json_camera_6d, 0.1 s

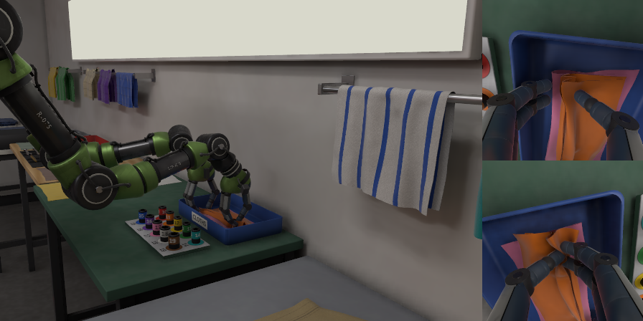R -16 174 1295, 0 98 22, -90 10 -43, 0, tips 0 -5 146, 12 5 147, -12 5 147. L -126 147 1441, -1 98 22, 84 -11 53, 30, tips 0 24 146, 12 -23 147, -12 -23 147. Base. Camera 487, 0 -98 -21
{"right": {"position": [-0.016, 0.174, 1.295], "rotation": [0.444, 0.194, -0.875, -0.896, 0.096, -0.433], "gripper": 0.000, "thumb": [0.000, -0.005, 0.146], "index": [0.012, 0.005, 0.147], "middle": [-0.012, 0.005, 0.147]}, "left": {"position": [-0.126, 0.147, 1.441], "rotation": [-0.538, -0.185, 0.822, 0.843, -0.110, 0.527], "gripper": 0.030, "thumb": [0.000, 0.024, 0.146], "index": [0.012, -0.023, 0.147], "middle": [-0.012, -0.023, 0.147]}, "base": [0.000, 0.000, 0.000]}

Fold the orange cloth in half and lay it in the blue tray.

{"right": {"position": [-0.013, 0.161, 1.296], "rotation": [0.452, 0.193, -0.871, -0.892, 0.096, -0.441], "gripper": 0.001, "thumb": [0.000, 0.021, 0.130], "index": [0.012, -0.016, 0.135], "middle": [-0.012, -0.018, 0.135]}, "left": {"position": [-0.126, 0.147, 1.441], "rotation": [-0.538, -0.185, 0.822, 0.843, -0.110, 0.527], "gripper": 0.030, "thumb": [0.000, 0.024, 0.146], "index": [0.012, -0.024, 0.147], "middle": [-0.012, -0.023, 0.147]}, "base": [0.000, 0.000, 0.000]}
